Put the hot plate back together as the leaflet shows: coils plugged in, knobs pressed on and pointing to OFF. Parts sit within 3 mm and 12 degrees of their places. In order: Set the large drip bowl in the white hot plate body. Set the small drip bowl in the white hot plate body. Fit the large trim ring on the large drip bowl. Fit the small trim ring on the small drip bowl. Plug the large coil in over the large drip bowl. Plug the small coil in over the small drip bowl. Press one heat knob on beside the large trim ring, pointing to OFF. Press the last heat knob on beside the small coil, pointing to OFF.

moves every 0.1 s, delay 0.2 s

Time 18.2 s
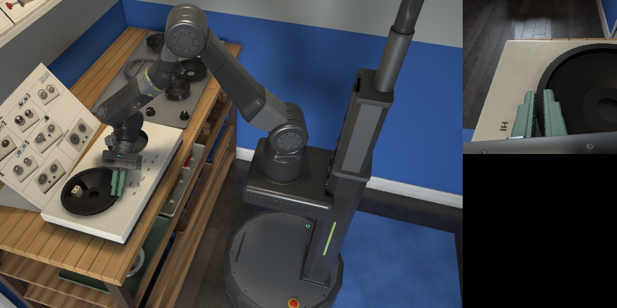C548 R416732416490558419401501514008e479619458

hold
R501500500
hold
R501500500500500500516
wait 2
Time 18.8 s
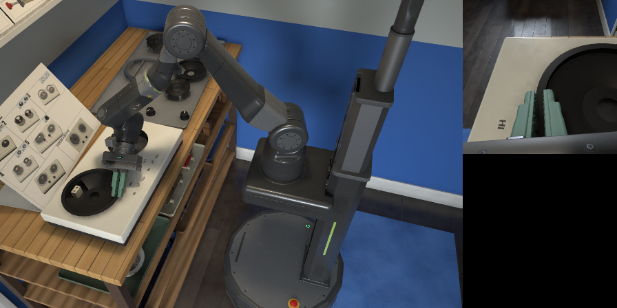C548 R415733416490558419401501514008e478620458

hold
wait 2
R502491502
R502480504500500500506
R504474509500501500500
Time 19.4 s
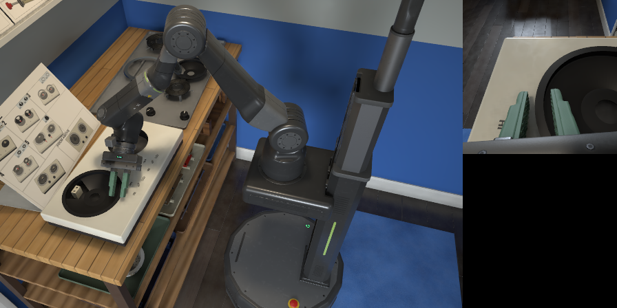C548 R415733416490558419401501514024e478620458

R506475516500504499500
R510485530500509498500
R514496543500514497500
R515501549500517497500
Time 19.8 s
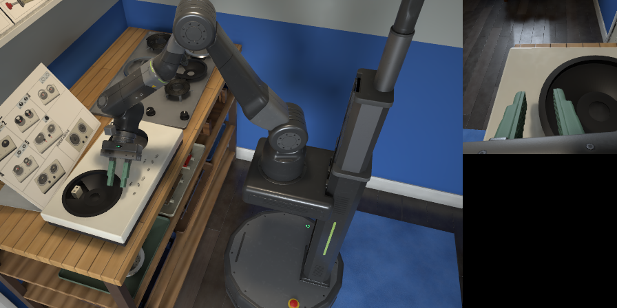C548 R416723421488558420401502517030e486614460

R516502549500518496500
R516502548500518496500
R516502547500518496500
R515502547501518497500
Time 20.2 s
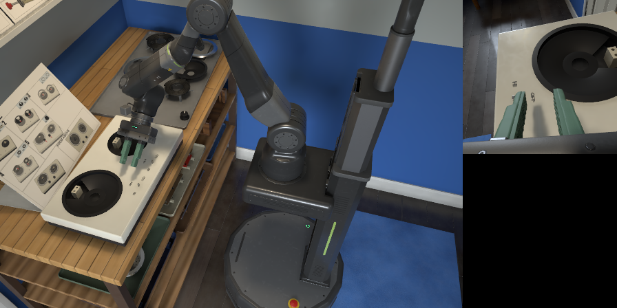C548 R422722441471559425409507540030e495609469

R515502547501518497500
R515502547500518498500
R515503548501518498500
R515502548501518498500
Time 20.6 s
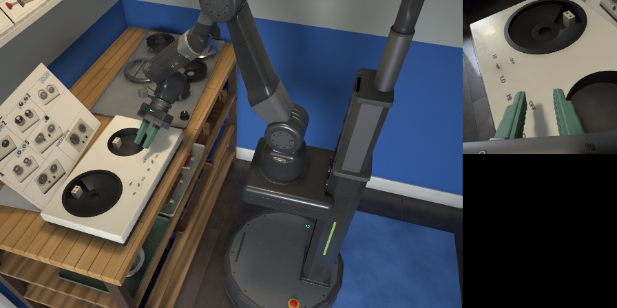C548 R428723462455561435424511564030e503606476

R515502547501518498500
R516503548501519498500
R516502549501519499500
R516502549501518499500
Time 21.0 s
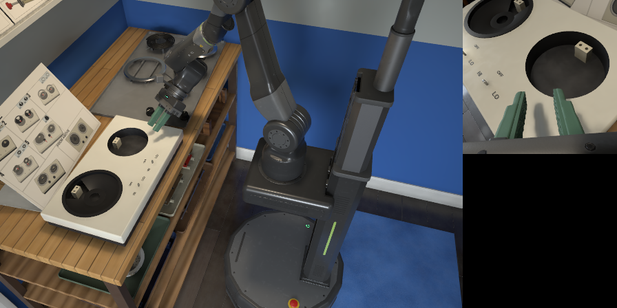C548 R435724484440563450445513582030e510604483

R516502550501518499500
R517502551502519499500
R518502552502519500500
R518502553502518500500
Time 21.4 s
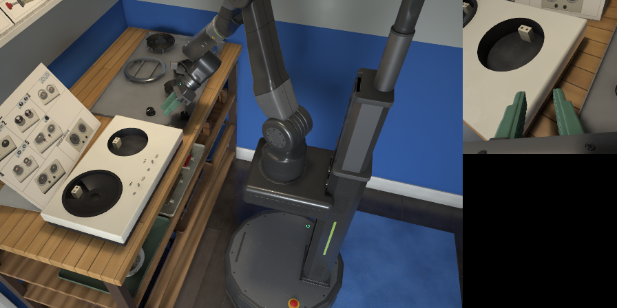C548 R441724506430564469470513595030e517603488

R518503554502517500500
R519503553502517500500
R519502553502517500500
R519502553503517500500
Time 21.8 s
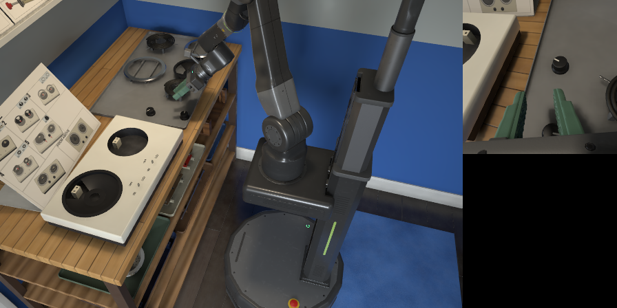C548 R449725530424565491498511599030e521604495

R520502552503516500500
R520501552503515500500
R519502552503515501500
R519502552503514501500
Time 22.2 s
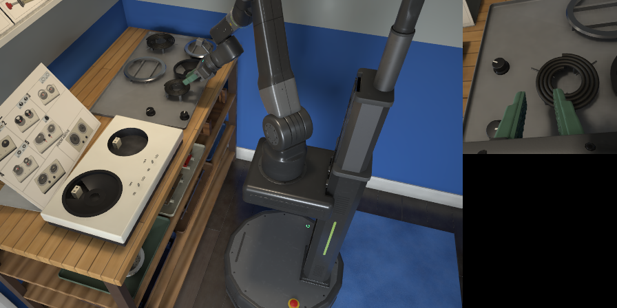C548 R456726552425565510520508598030e525606502

R520502552503514501500
R520501552504514501500
R520501552504513501500
R519501550504512501500
